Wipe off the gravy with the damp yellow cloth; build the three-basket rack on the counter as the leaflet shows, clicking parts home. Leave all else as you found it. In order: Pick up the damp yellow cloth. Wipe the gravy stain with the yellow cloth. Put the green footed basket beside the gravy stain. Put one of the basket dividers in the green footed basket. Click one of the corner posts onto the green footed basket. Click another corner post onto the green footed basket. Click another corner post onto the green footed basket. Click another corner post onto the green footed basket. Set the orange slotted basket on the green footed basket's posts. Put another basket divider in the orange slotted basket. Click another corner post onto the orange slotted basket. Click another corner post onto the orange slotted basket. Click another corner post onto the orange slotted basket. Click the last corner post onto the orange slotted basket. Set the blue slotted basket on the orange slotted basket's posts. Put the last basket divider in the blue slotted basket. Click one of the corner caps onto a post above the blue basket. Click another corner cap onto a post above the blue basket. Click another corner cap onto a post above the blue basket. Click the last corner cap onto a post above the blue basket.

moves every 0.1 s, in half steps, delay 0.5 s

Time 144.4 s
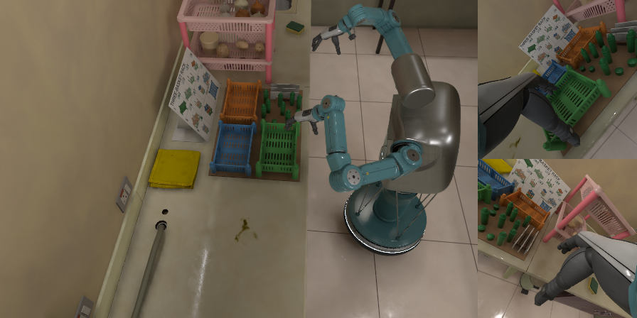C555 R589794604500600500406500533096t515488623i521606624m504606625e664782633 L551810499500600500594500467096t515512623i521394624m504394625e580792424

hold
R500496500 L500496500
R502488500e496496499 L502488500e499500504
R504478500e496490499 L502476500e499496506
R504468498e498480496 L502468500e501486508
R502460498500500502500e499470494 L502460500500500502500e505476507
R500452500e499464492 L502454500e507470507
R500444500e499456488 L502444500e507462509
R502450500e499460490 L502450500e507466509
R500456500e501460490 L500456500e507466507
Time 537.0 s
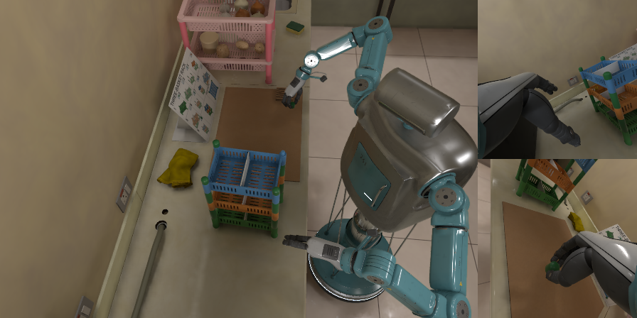C555 R544817543500600500418500442017t515528624i521560625m504561625e626737560 L533757349466584541589543485096t516513623i521396625m504393625e623773307

R469440415498478500500
R471442415498478500500e430498507
R473442413498478500500e424504505
R477442410498478500500e416520504
R479444410500478502500
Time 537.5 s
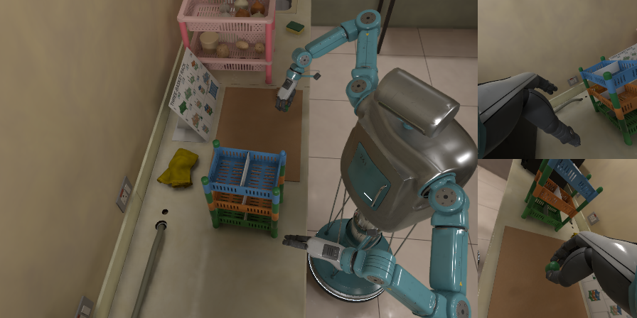C555 R534800522500600501430500428017t515528624i521560625m504561625e614732562 L533757349466584541589543485096t516513623i521396625m504393625e623773307

R481444410498478502500
R483444409498478500500
R487444409498478500500
R489444407498480500500e342604429
R492446404500480500500
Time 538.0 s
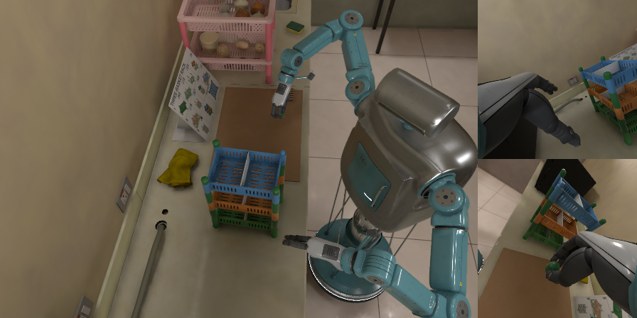C555 R527784499500600500447500415017t515528624i521560625m504561625e594733563 L533757348466584541589543485096t516513623i521396625m504393625e623773306

R498446403502478502500e372526391
R500448403500476500500e398498394
R502446405500476500500
R505452407500478500500
R507462406498480500500
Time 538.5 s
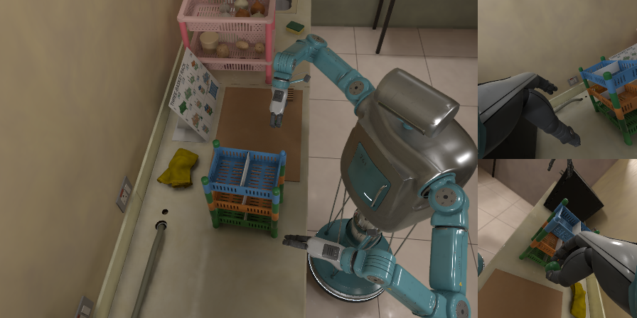C555 R523770475500600499464499407017t515528624i521560625m504561625e559755555 L533757349466585541589543485096t516513623i521396625m504393625e623773306

R507484427498484500500
R505512459498490502500
R502524486
hold
R500504500
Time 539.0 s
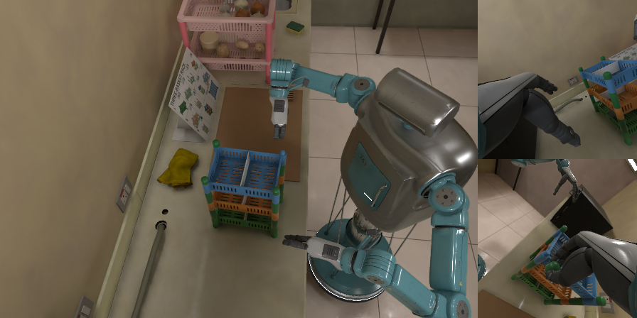C555 R523755450500600500484500401017t515528624i521560625m504561625e532755526 L533757349466584541589543485096t516513623i521396625m504393625e623773306

hold
hold
hold
hold
hold
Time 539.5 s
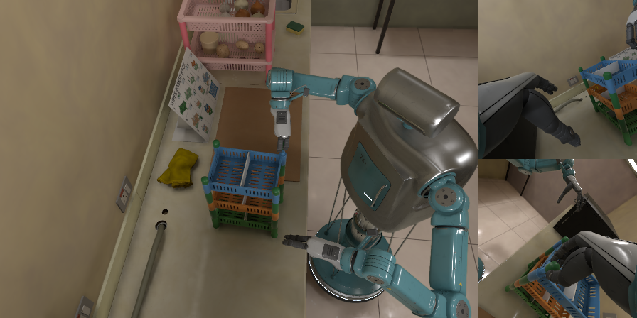C555 R524756439499600499492499400017t515528624i521560625m504561625e528755517 L533757349466584541589543485096t516513623i521396625m504393625e623773307

hold
hold
hold
hold
hold
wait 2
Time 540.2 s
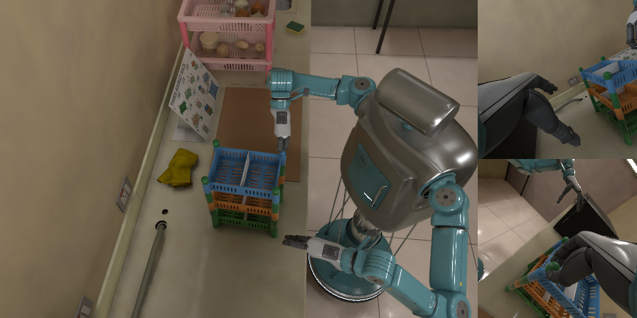C555 R524756439499600499491499400017t515528624i521560625m504561625e528755517 L533757349466584541589543485096t516513623i521396625m504393625e623773307

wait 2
R502510500t502516495i499489496m500494498
R506518499t502517495i499488496
R506522499
R502524500
R500526500
R500526500
R500526500
R500524502
R500520502
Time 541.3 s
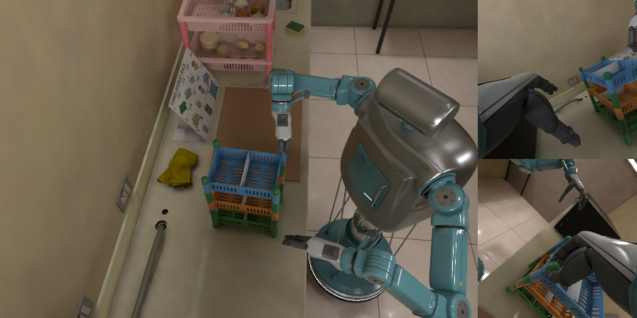C555 R525760439499600499491499400017t515529624i521560625m504560625e529757518 L533757349466584541589543485096t516513623i521396625m504393625e623773307

R500520502
hold
R498518502t502518494i499489496
hold
hold
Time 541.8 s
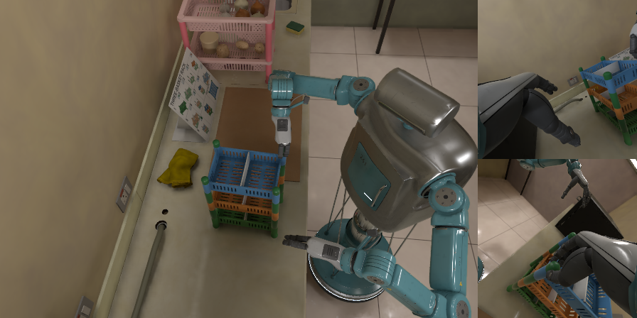C555 R525766439499600498491498400016t515529624i521560625m504560625e530761520 L533757349466584541589543485096t516513623i521396625m504393625e623773307

hold
hold
Rt503522493i499486495m501494497
Rt504534485i499478490m501489495
R498520502t505538483i499476489m501488495
R498524502
R498526502
R498530502t505538482
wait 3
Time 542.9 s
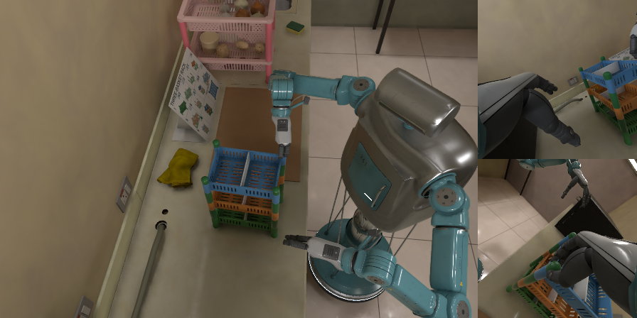C555 R525766439499600498491498400015t515530623i521560625m504560624e530761521 L533757349466584541589543485096t516513623i521396625m504393625e623773307

R498514500t504528490i500482493m501491497
R500502500t501508498i500495498m500497499
R500502500t500499500i500501500m500501500
hold
Rt500499500i499502500m500502500
Rt500499500i499502500m500502500
